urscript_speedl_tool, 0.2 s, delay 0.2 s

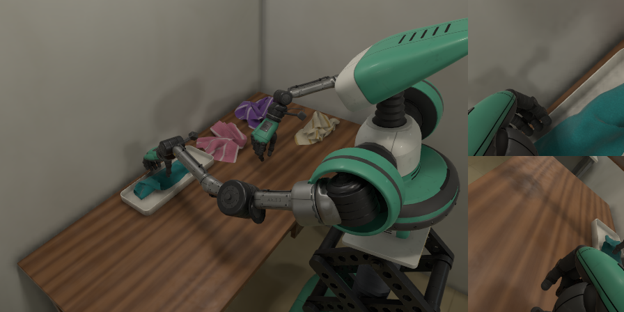R 87 847 1061, 0 100 0, -70 1 -72, 13, tips 15 27 124, 15 66 125, 7 44 74, -10 40 66, -21 39 60. L -296 875 1031, -7 99 7, 69 10 -72, 47, tips 15 -16 124, 21 -77 125, 4 -78 125, -12 -78 122, -28 -80 109. Base. Camera 1708, -2 62 78, 100 4 0

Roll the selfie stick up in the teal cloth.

speedl(in_tool([0.000, 0.000, 0.000, 0.00, 0.00, 0.00]), a=5) # right
rq_move(220) # right
set_thumb([0.000, 0.000, 0.000]) # right
set_index([0.000, 0.000, 0.000]) # right
set_middle([0.000, 0.000, 0.000]) # right
set_ring([0.000, 0.000, 0.000]) # right
set_little([0.000, 0.000, 0.000]) # right
speedl(in_tool([-0.001, 0.007, 0.001, 0.00, 0.00, 0.00]), a=5) # left
rq_move(130) # left
set_thumb([0.000, 0.000, 0.000]) # left
set_index([0.000, 0.000, 0.000]) # left
set_middle([0.000, 0.000, 0.000]) # left
set_ring([0.000, 0.000, 0.000]) # left
set_little([0.000, 0.000, 0.000]) # left
set_base([0.000, 0.000, 0.00])
